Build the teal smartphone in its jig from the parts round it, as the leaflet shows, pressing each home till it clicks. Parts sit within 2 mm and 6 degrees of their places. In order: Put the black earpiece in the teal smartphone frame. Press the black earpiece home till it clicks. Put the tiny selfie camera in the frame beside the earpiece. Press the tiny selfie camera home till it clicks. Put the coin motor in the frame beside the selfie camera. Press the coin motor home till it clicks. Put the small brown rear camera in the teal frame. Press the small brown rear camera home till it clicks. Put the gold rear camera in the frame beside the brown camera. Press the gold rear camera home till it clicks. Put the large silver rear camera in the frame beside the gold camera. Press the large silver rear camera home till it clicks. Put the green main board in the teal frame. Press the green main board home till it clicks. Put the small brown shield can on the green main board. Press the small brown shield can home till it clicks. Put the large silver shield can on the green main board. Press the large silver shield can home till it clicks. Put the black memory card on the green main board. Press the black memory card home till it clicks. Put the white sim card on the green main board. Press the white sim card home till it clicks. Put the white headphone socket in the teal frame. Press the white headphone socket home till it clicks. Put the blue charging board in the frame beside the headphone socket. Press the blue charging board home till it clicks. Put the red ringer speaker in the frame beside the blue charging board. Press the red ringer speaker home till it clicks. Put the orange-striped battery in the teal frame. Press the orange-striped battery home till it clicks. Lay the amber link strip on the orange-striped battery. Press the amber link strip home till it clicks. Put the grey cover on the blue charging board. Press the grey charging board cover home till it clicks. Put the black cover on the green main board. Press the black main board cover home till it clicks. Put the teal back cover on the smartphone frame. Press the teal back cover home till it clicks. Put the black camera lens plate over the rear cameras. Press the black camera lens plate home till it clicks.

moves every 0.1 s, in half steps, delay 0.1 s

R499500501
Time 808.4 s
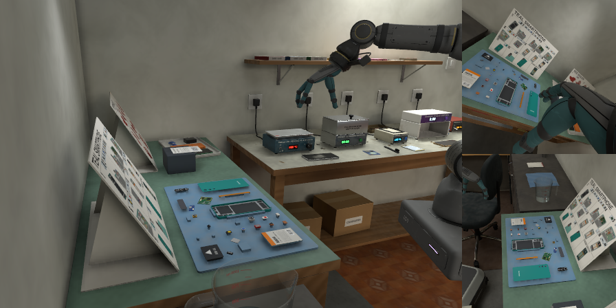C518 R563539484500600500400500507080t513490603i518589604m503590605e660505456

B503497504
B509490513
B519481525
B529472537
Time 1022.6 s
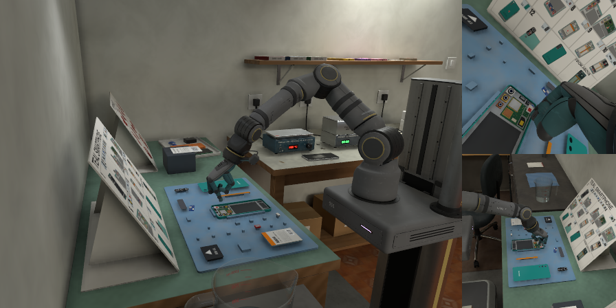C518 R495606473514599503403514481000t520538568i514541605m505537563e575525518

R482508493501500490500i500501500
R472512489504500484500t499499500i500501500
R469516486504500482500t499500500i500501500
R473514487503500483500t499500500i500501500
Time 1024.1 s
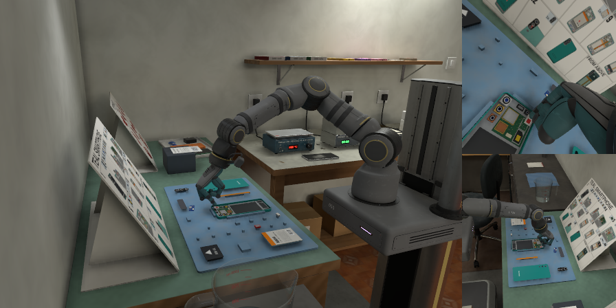C518 R489610471526596505405527482000t518536568i515537603m505537563e566534515

hold
R500504500
R500504500
hold
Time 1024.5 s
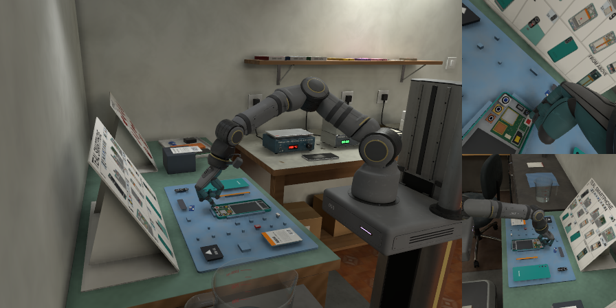C518 R489610471527596505406528482000t518536568i515537603m505537563e565535514

hold
hold
R503500500
hold
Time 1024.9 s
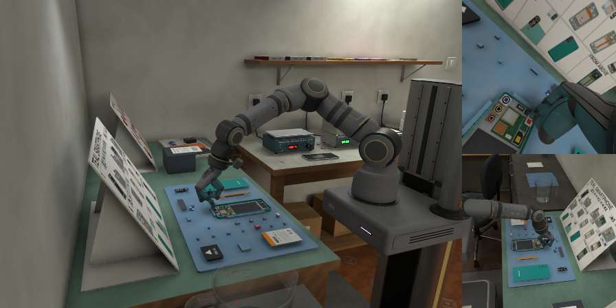C518 R489611471527596505406528482000t518536568i515537603m505537563e565535514

R506500500
R506500500
R506500500
R506498500
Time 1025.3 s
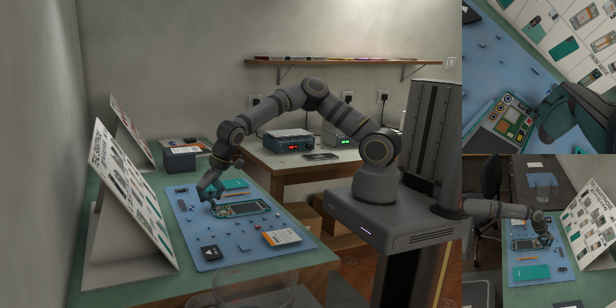C518 R490611471527596505406528482000t518536568i515537603m505537563e565535514

hold
hold
hold
R500500500
hold
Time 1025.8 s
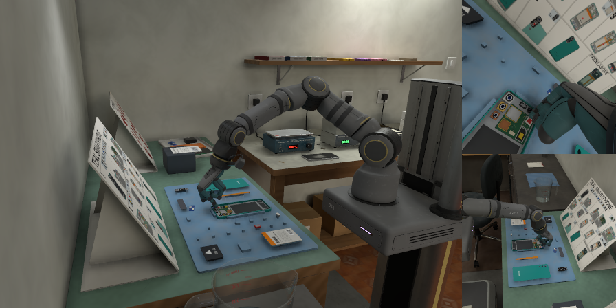C518 R491611471527596505406528482000t518536568i515537603m505537563e566534515

hold
hold
hold
hold
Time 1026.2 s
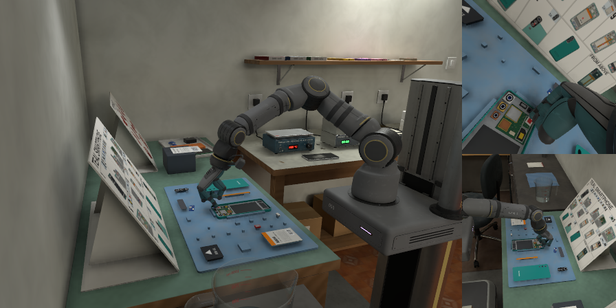C518 R491611471527596505406528482000t518536568i515537603m505537563e566534515

hold
hold
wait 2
R501500501500496500500
R503500500500492500500
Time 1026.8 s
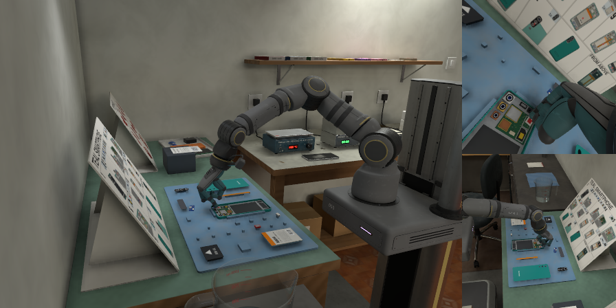C518 R491611471527596505406528482000t518536568i515537603m505537563e566534515

R504500501500488500500
R504500499500488500500
R504500499500488500500
R504500499500488500500
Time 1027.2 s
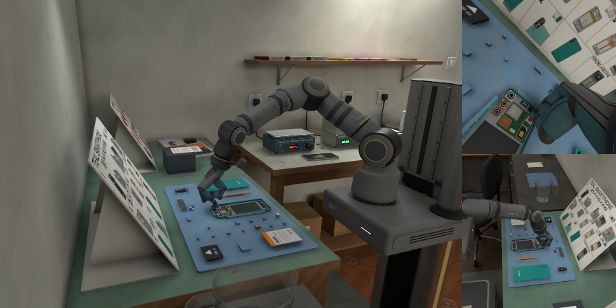C518 R491611471527596507407528477000t518536568i515537603m505537563e566535515

R503500500500490500500
R503500500500492500500
hold
hold
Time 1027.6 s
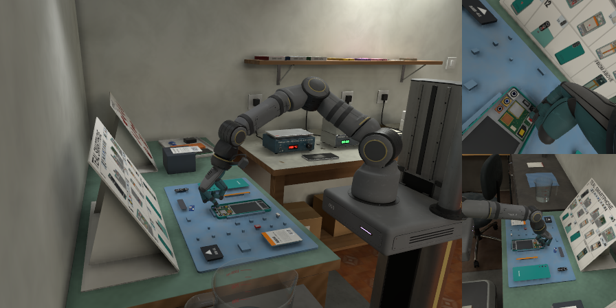C518 R492611471526596508408527472000t518536568i515537603m505537563e566535516

hold
hold
hold
hold
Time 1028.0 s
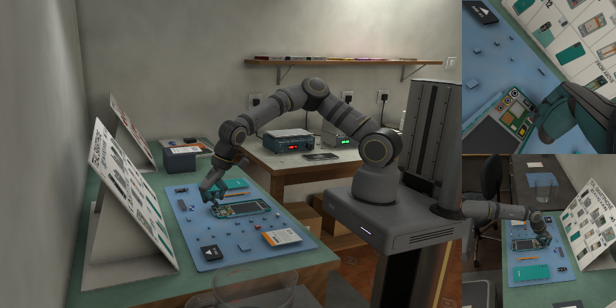C518 R492611471526596509408527471000t518536568i515537603m505537563e566535516

hold
hold
hold
R500496500
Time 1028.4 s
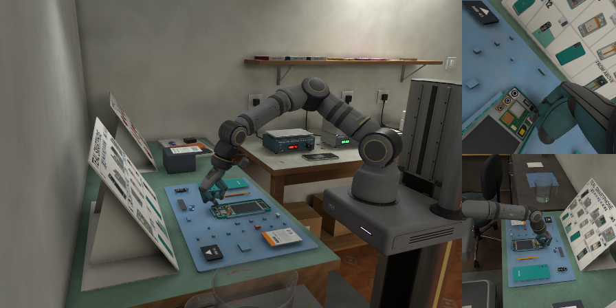C518 R492611471526596509408528471000t518536568i515537603m505537563e566535516

R500492500500502500500
R494492500500514500500
R490494501500524500500e497496489
R487498501500530500500e494496486
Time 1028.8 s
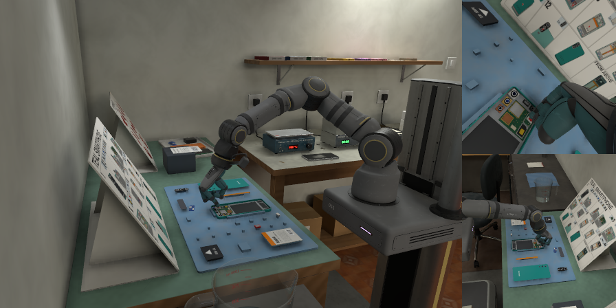C518 R492610471526596508408528472000t518536568i515537603m505537563e567535516

R490502501500528500500
R494504503500520500500
R499506501
hold
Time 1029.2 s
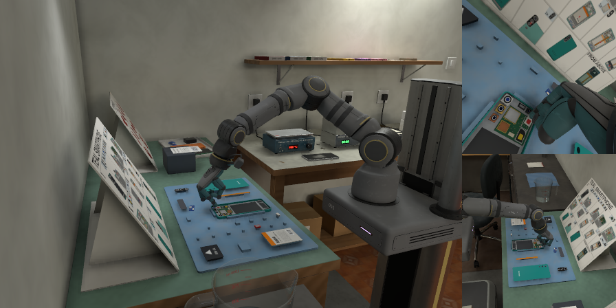C518 R490610471527596504405528487000t518536568i515537603m505537563e566534514

hold
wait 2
R500500500
R503502500
R504502501500498500500
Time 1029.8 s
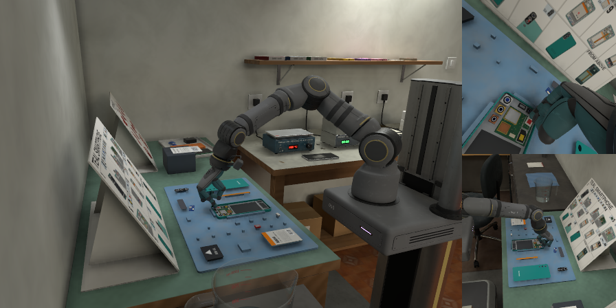C518 R490611471527596504405528488000t518536568i515537603m505537563e566534514

R506500500500496500500
R506498500500492500500
R504498499500492500500
R503500500500492500500
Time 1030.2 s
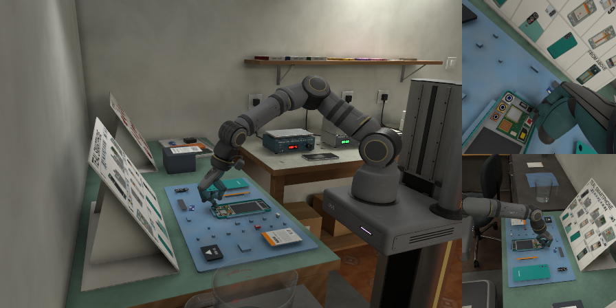C518 R491611471527596504405528487000t518536568i515537603m505537563e566534514

hold
hold
hold
hold
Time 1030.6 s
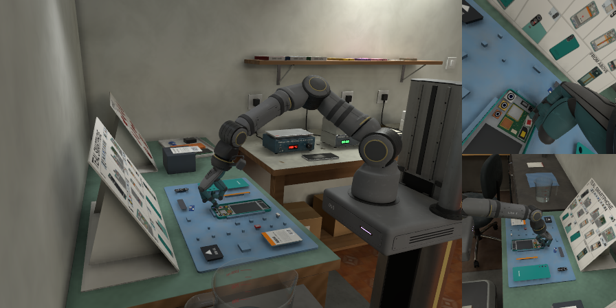C518 R491611471527596505405527483000t518536568i515537603m505537563e566534515

R500496500
R499492499
R500488500
R501484501500496503500
R507484504494478520500
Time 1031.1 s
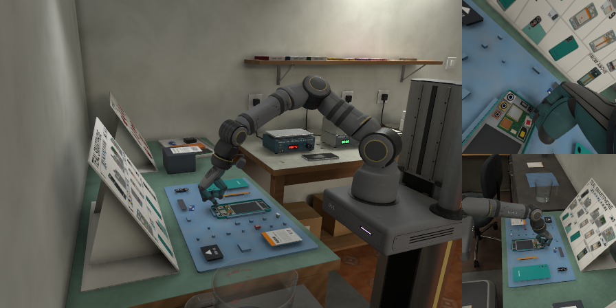C518 R491610471527596505405528483000t518536568i515537603m505537563e566534515

R514484508489460537500
R517486511485452544500e559490565
R517488508486456540500e554500562
R511492506489470525500
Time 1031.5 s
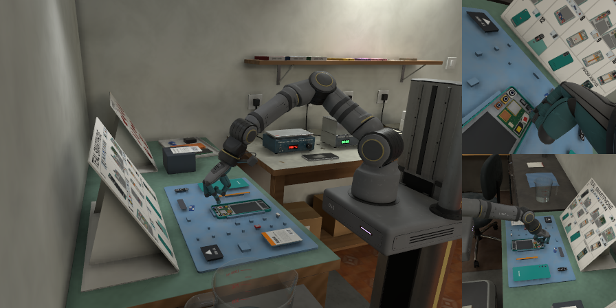C518 R493608472509600503407509464000t518536568i515537603m505537563e573531520

hold
hold
hold
R499500499500500500500
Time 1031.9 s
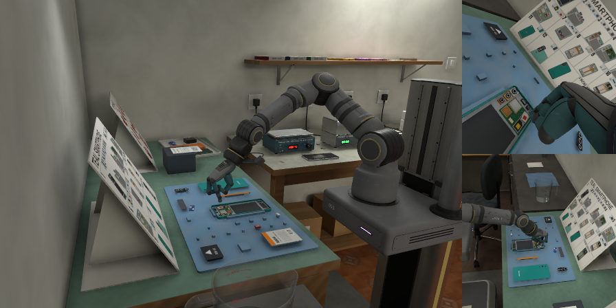C518 R493607473500600500411500455000t518536568i515537603m505537563e577532526

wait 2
Rt499501501i499503501
Rt499500513i498516504
Rt497486531i497534504
Rt496462535i497543501
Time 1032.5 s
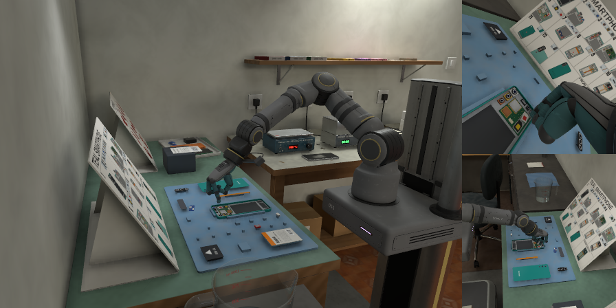C518 R493607472500600500411500455000t517537574i514543606m505537563e577532526

Rt496456524i499540497
Rt497464508
hold
Rt500493498
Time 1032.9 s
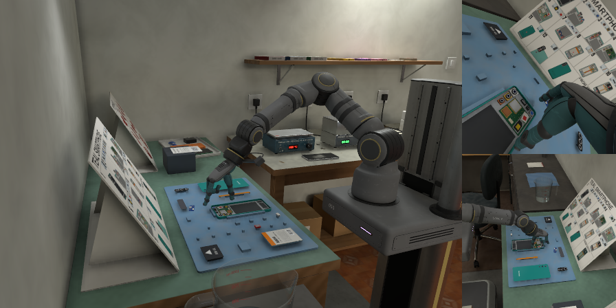C518 R493607472500600500411500455054t513494604i513584605m505537563e577532526

hold
hold
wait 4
R500500500500498500500t500506501i500498500
Rt500510499i500493498
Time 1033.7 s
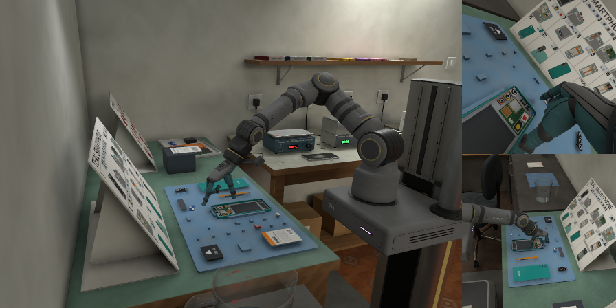C518 R493607472500600500411500455059t513489603i513586605m505537563e577532526

R500500500500496500500t500513495i500488491
R500500500499496501500t500514488i500490490
R499500499499494501500t500511488i500491488
Rt501511491i501490493
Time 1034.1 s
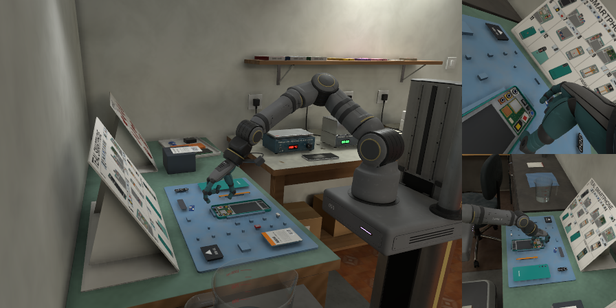C518 R493607472500600500412500453036t513506597i513573597m505537563e577533527

R499500499501494501500t501510496i501490496
R501502499t501510498i501491498
R501502499500494500500t501511500i501490500
R501502499499494501500i501492500
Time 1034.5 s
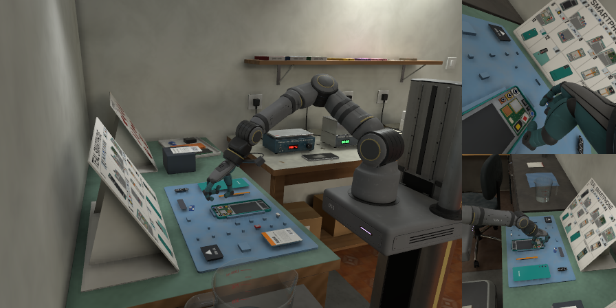C518 R493608472499600500413499450019t514517591i514561591m505537563e577534527

R500502500
R500504500499494501500t500504500i500496500
Rt499497499i500496499
R499504499500494500500t500506496i502488495m500500498
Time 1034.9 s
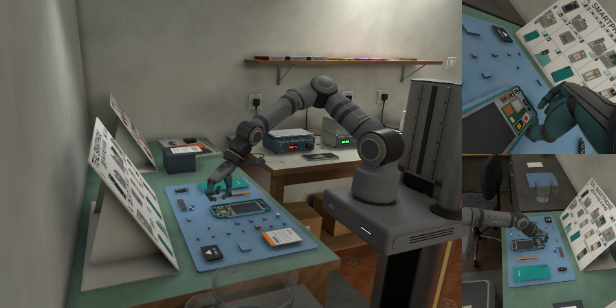C518 R494608472499600499415499448007t515525591i515554592m505537563e577535528

R499504499t500500499i500499500m500500499
R499506499499494501500t501502500m500500501
R501506499m500500501
R500506500499494501500t500500501
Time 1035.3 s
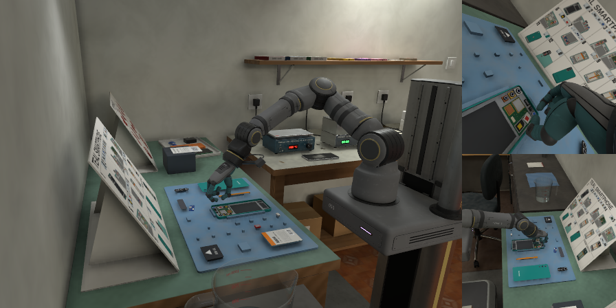C518 R493609472498600499416498445005t515526590i515551591m505536562e576536529

R501506499
R499506499500494500500
R500506500
R500508500499494501500
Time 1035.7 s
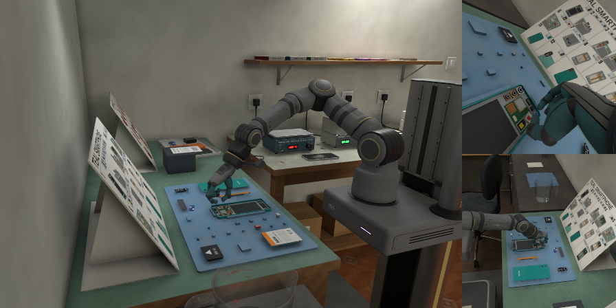C518 R494610472498600499418498443005t515526590i515552592m505537562e576538530

R501508499
R501508499499494501500
R499506499
hold
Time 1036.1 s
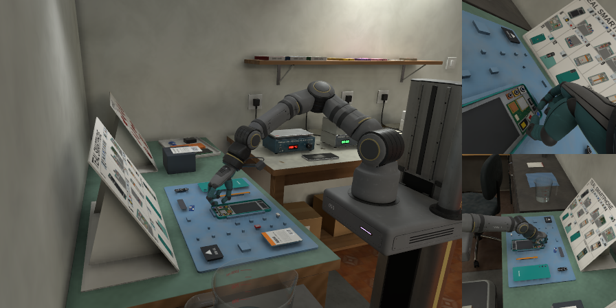C518 R494611472497600498420497441005t515526590i515552592m505537562e576539531

hold
R500500500
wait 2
R500500500t500505500i501495500
R500502500500502500500
